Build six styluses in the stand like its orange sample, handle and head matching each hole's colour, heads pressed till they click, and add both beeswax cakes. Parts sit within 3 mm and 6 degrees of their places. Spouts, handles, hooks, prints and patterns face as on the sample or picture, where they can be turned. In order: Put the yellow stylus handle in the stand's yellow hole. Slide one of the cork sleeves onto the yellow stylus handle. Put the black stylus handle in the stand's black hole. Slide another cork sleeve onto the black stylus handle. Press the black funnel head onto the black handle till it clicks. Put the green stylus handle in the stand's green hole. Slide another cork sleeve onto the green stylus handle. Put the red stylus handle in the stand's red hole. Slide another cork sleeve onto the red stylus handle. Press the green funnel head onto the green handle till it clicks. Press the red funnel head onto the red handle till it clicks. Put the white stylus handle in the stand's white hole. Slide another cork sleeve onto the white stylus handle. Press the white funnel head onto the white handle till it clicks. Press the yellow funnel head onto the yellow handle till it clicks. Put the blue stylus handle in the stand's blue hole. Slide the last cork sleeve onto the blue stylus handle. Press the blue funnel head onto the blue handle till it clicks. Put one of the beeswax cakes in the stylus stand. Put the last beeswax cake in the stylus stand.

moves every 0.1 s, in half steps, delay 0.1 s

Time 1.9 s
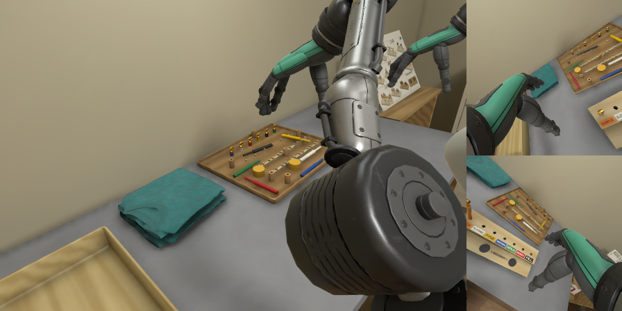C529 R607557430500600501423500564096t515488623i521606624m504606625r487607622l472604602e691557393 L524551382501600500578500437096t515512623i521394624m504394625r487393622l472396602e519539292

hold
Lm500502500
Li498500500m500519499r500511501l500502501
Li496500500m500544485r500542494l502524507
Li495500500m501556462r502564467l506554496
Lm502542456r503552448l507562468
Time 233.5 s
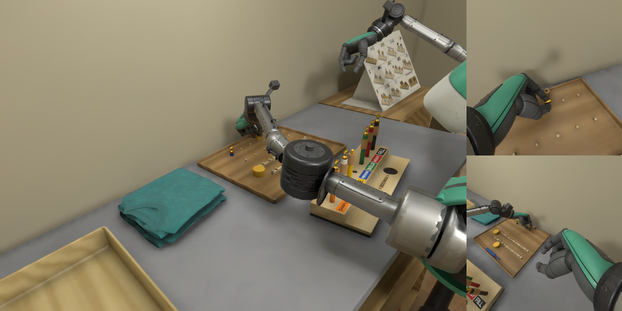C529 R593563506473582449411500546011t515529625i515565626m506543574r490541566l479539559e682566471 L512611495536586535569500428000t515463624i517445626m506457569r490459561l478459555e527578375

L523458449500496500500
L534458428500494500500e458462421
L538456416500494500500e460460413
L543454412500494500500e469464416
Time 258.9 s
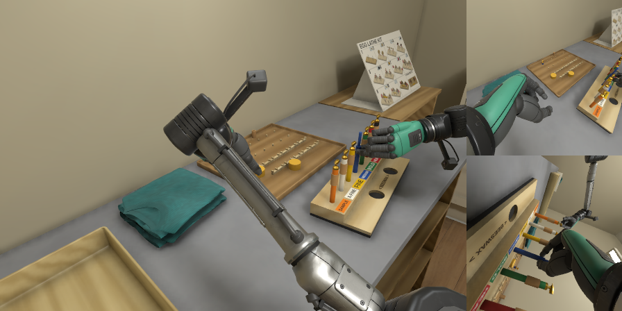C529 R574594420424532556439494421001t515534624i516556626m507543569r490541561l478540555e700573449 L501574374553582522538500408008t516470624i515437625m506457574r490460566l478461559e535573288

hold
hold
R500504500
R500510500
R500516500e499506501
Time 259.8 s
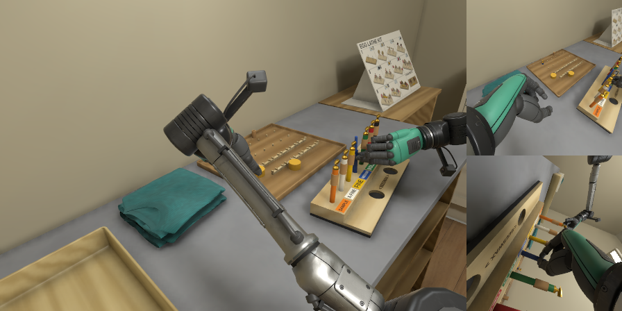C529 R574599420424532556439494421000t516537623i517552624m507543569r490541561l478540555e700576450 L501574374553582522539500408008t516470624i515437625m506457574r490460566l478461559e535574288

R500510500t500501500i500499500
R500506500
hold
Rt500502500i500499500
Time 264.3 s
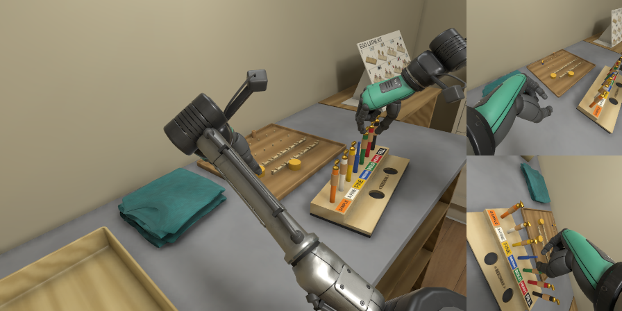C529 R575577416505595530402498522008t515530625i515563625m507543574r490540566l479539559e669548437 L501574374553582522538500408008t516470624i515437625m506457574r490460566l478461559e535574288

R484488498476528507500
R484490498477528508500e489492491
R483494497479528510500
R483494497480528511500
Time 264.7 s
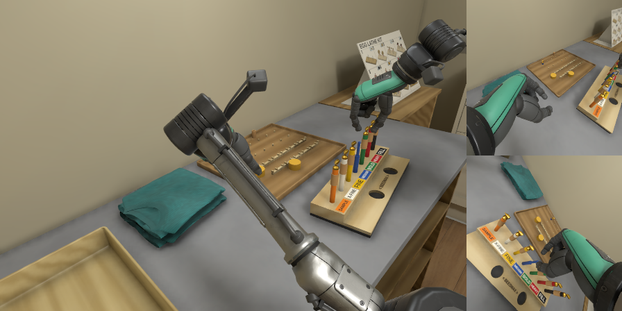C529 R571575415504599512409499542008t515530625i515563625m507543574r490540566l479539559e666547436 L501574374553582522538500408008t516470624i515437625m506457574r490460566l478461559e535573288

R484496498480528511500
R484494498480528511500
R485496495481528512500
R486498494484526512500
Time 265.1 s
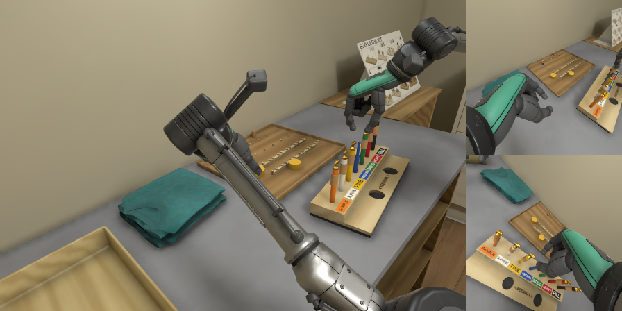C529 R567574414497600496420500561008t515530625i515563625m507543574r490540566l479539559e664547435 L501574374553582522538500408008t516470624i515437625m506457574r490460566l478461559e535573288

R489500497486522511500
R493508498491514508500
R497516500494508506500
R500512500
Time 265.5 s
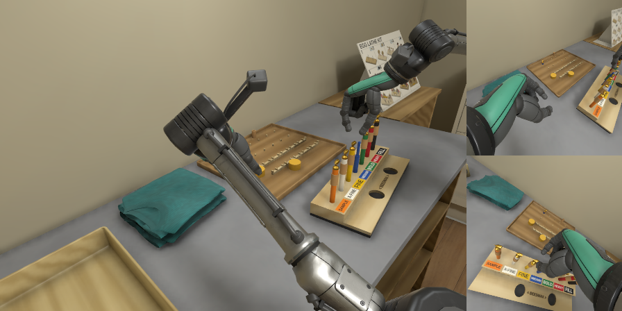C529 R565575413488599489430500571008t515530625i515563625m507543574r490540566l479539559e664548436 L501574374553582522539500408008t516470624i515437625m506457574r490460566l478461559e535573288

hold
R501500499
hold
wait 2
R500512500500502500500
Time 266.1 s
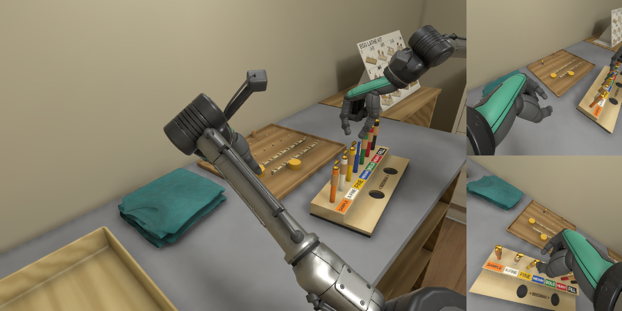C529 R565576413488598488430500572008t515530625i515563625m507543574r490540566l479539559e664549436 L501574374553582522538500408008t516470624i515437625m506457574r490460566l478461559e535573288

R501524501
R501530501e504504504
R501526499
R501520499
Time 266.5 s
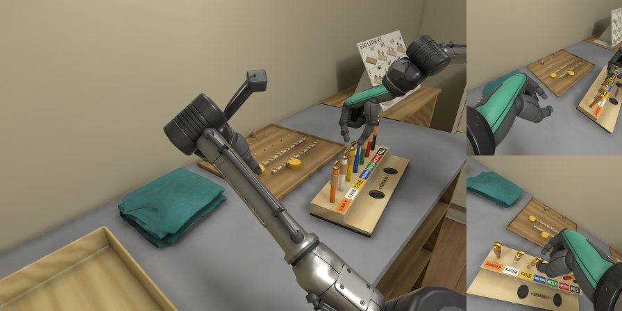C529 R565582413487598488431500572008t515530625i515563625m507543574r490540566l479539559e664550437 L501574374553582522538500408008t516470624i515437625m506457574r490460566l478461559e535573288

R501516499
R500508500
hold
hold
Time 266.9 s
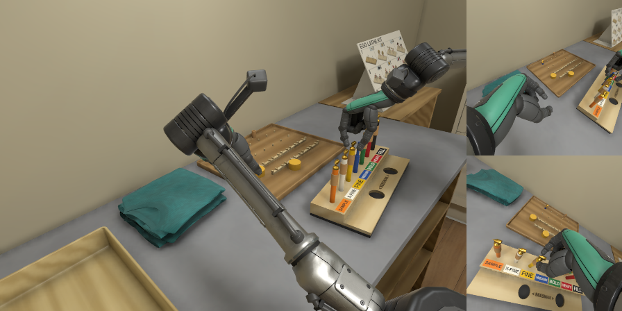C529 R565584413488598488431500572008t515530625i515563625m507543574r490540566l479539559e664551438 L501574374553582522538500408008t516470624i515437625m506457574r490460566l478461559e535573288

hold
Rt500506500i501495500
hold
Rt500506500i501495500
Rt500506500i500495500
Rt500506500i500495500
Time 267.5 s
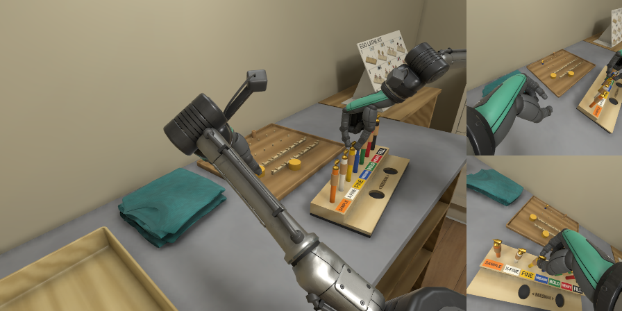C529 R565584413488598488431500572000t515536625i516558626m507543574r490540566l479539559e664551438 L501574374553582522538500408008t516470624i515437625m506457574r490460566l478461559e535573288

Rt500506500i500495500
Rt500504498i500496498r500500499
Rt500505497i501494497m500500497r500500497l500500498
hold
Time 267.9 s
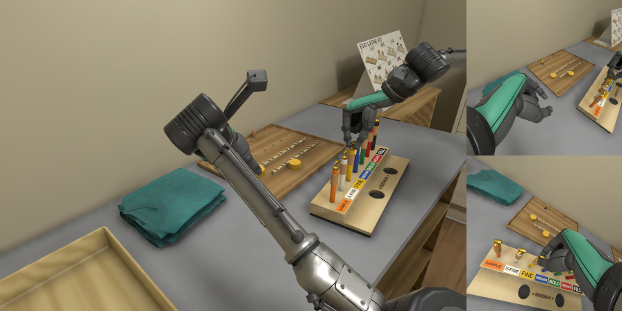C529 R565584413487598488431500572000t515538625i516557626m507543574r491540566l479539559e664551438 L501574374553582522538500408008t516470624i515437625m506457574r490460566l478461559e535573288

Ri501495498m500500497r500500497l500500497
Rm500500497r500500497
hold
Rm500500497r499501498l500501498
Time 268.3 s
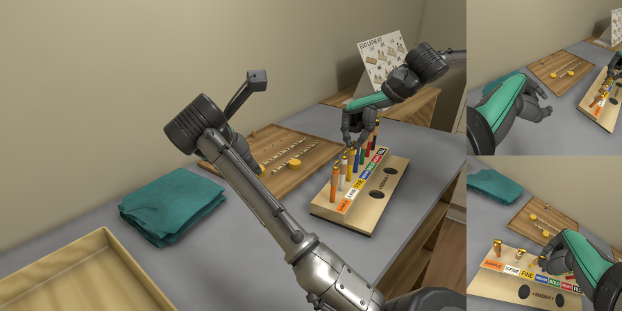C529 R565584413487598488431500572000t515538624i516556625m507543569r491540561l479540556e664551438 L501574374553582522538500408008t516470624i515437625m506457574r490460566l478461559e535573288

hold
R500498500500496500500
R501498499500494500500
R501500499500496500500
R501500499500496500500
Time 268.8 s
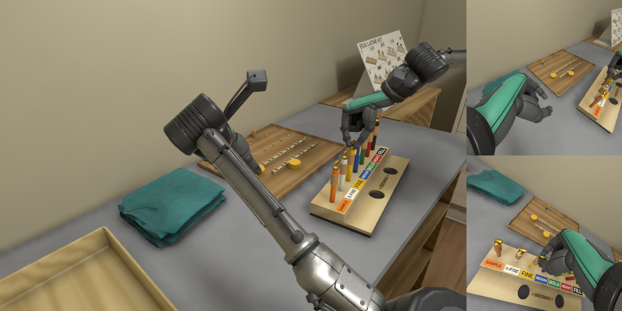C529 R565584413488598488429500571000t515538624i516556625m507543568r490541560l478541554e665551438 L501574374553582522538500408008t516470624i515437625m506457574r490460566l478461559e535573288

hold
hold
R500498500t501504499i500497499 L505502514500496500500t500503500i500497500
Rt500501500i500499500 L512508533501492499500t500504500i500496500
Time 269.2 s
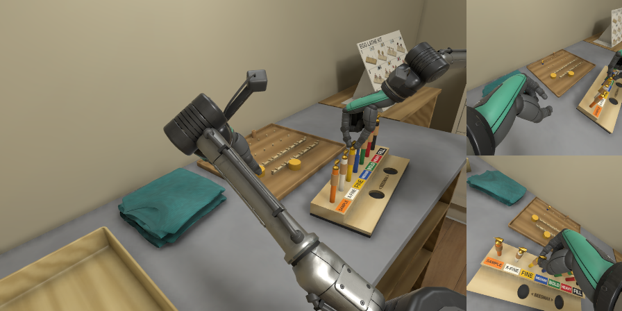C529 R565584413488598487428500569000t515538624i516556625m507543568r490541560l478541554e665551438 L501574375553582523539500408008t516470624i515437625m506457574r490460566l478461559e535574288

R500496500t500499500i500501500 L522514554500486497500
R501494499t500499500i500501500 L527518568501482496500e497498503
R503484500t500498500i500502500 L534520584504476496500t500501500
R506474506t500497500i500503500 L537520593504472496500
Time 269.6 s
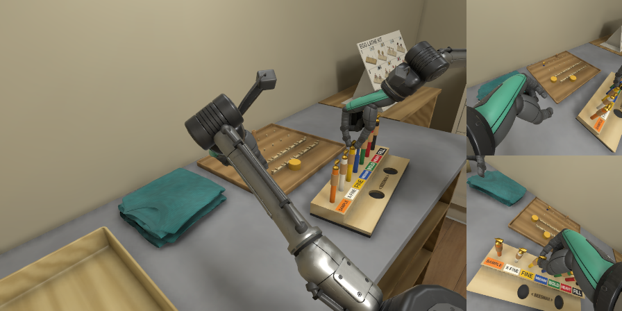C529 R565583413488598487428500569000t515536624i516557625m507543568r490541560l478541554e665551438 L505577388552580529549500413014t515474624i515433625m506457574r490460566l478461559e535574289

R517466520499498501500t500495500i499505500m500500501r500500501l500500501 L538524597503472494500
R532466539496496504500t500495500i499505500m500500502r500500502l501499502 L539524598504472496500
R548476562493494507500m500500505r500499504l501498503e570518529 L541524600504472496500e495488538
R564488577490492510500m499500505r500500504l501499503e589532534 L541524600504472496500e499482545
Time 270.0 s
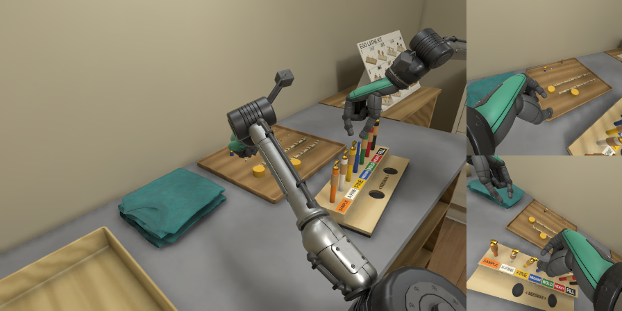C529 R568577417487598486427500568005t515532624i516561625m507543568r490541561l478540555e669551440 L512582406548578540564500423014t515474624i515433625m506457574r490460566l478461559e534574294

R569494586490492510500m499499503r500500502e593544533 L541522600506472497500e501480552
R568496587489490508500m500500502r500500502l500500502e587546524 L539526598506470497500e503482561
R566494586489490508500 L538522597506470497500e509478569
R568496585489492508500m500501501 L537522595506472497500e513480577
